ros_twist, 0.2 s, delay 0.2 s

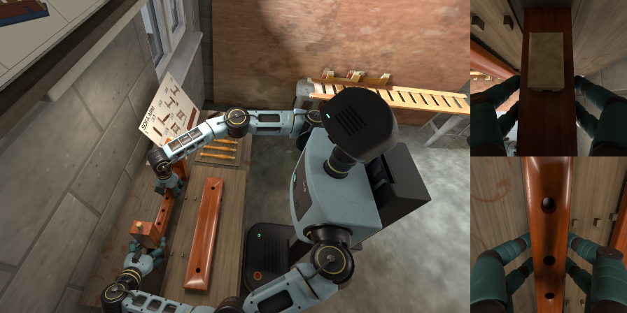R 594 -44 891, -1 1 -100, -100 1 1, 28, tips 18 -21 131, 19 22 131, -19 23 131, -19 -22 131. L 597 175 914, -2 -83 -56, 100 -2 0, 56, tips 19 34 130, 19 -38 131, -19 -37 131, -19 35 131. Base. Camera 323 381 1742, 2 -60 -80, -99 -10 5

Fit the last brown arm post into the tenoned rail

right_twist: {linear: {x: 0.000, y: 0.000, z: 0.000}, angular: {x: 0.00, y: 0.00, z: 0.00}}
right_gripper: {position: 0.045}
right_thumb: {thumb_x: 0.000, thumb_y: -0.020, thumb_z: 0.000}
right_index: {index_x: 0.000, index_y: 0.016, index_z: 0.000}
right_middle: {middle_x: 0.000, middle_y: 0.016, middle_z: 0.000}
right_ring: {ring_x: 0.000, ring_y: -0.021, ring_z: 0.000}
left_twist: {linear: {x: 0.000, y: 0.000, z: 0.000}, angular: {x: 0.00, y: 0.00, z: 0.00}}
left_gripper: {position: 0.075}
left_thumb: {thumb_x: 0.000, thumb_y: 0.030, thumb_z: -0.001}
left_index: {index_x: 0.000, index_y: -0.016, index_z: 0.000}
left_middle: {middle_x: 0.000, middle_y: -0.015, middle_z: 0.000}
left_ring: {ring_x: 0.000, ring_y: 0.025, ring_z: 0.000}
cmd_vel: {linear: {x: 0.000, y: 0.000}, angular: {z: 0.00}}
